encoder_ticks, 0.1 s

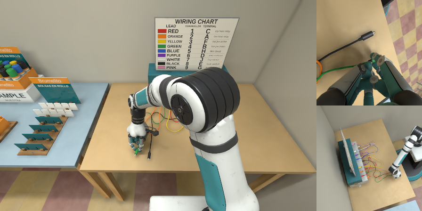R joints -33 27 108 15 60 -75, 409 292 878, -32 6 -94, -13 99 11, 19, tips 0 25 105, 19 -8 153, 9 14 151, 5 -11 125, 23 9 79. Torso joints 608. Base. Head 0 45. Camera 23 188 1557, 71 0 -71, 0 -100 0
1676,2352,3276,2219,2734,1193,19,0,25,105,19,-8,153,9,14,151,5,-11,125,23,9,79,608,0,0,2048,2049,2560

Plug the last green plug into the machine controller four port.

1660,2365,3244,2165,2765,1104,24,0,28,100,13,0,150,10,5,149,12,-17,113,21,7,92,608,0,0,2048,2048,2560
